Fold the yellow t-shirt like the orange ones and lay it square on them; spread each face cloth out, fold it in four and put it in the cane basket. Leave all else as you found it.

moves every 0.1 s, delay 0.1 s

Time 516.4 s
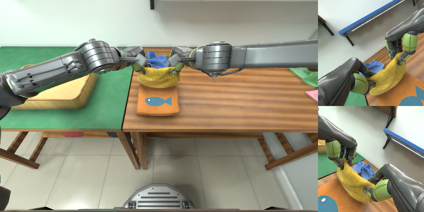C552 R512585358474592528474465590003t521533625i522552626m504552623r489544620l472549609e600531293 L485585358525593528475534409003t513464624i523446627m504444625r487450623l472451609e396561294 E500552

R501513486501500500500 L500512486
R500511487 L500511487
R500510488 L500510488500500499500
R500508491 L500508491
R500506494 L500505494501500500500
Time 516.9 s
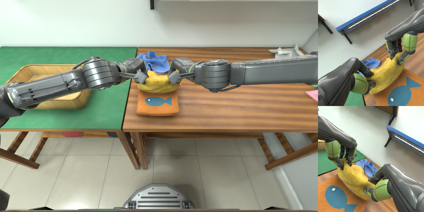C552 R512592351474592529474464590003t521533625i522552626m504552623r489544620l472549609e602536293 L485592351527592528474535410003t513464624i523446627m504444625r487450623l472451609e393565291 E500552

hold
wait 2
L500499499
R500499498
R500501496 L500501496
R501504494 L500504494
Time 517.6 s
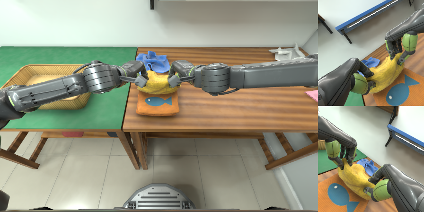C552 R512593350474592529474465590003t521533625i522552626m504552623r489544620l472549609e603537294 L485593350526592529474536410003t513464624i523446627m504444625r487450623l472451609e393566291 E500552

R501507492501500500500 L500507492500499500500
R500510489 L501509489e498503498
R500510488 L501510488
R501510488500499500500 L500509488
R500509487 L500510487
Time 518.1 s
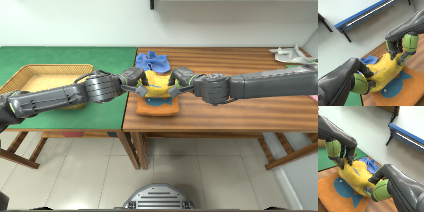C552 R512598346474592530474464590003t521533625i522552626m504552623r489544620l472549609e604541294 L485598346526592529475536410003t513464624i523446627m504444625r487450623l472451609e392568290 E500552

R500509487 L500509487
R500509487 L500508487
R500508487501500501500 L500508487
R500507488e503519498 L500507488501500499500
R500506489e506529496 L500506489e498504496
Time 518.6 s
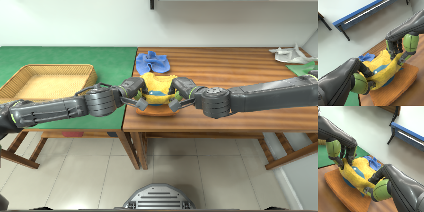C552 R512603339473591530474463589003t521533625i522552626m504552623r489544620l472549609e605546293 L485603339526592530475536410003t513464624i523446627m504444625r487450623l472451609e391572287 E500552

R499505491e507538493 L500505491e499504497
R501503494501500500500e506539491 L500503494e500503498
Re504525493 L501501496
hold
hold
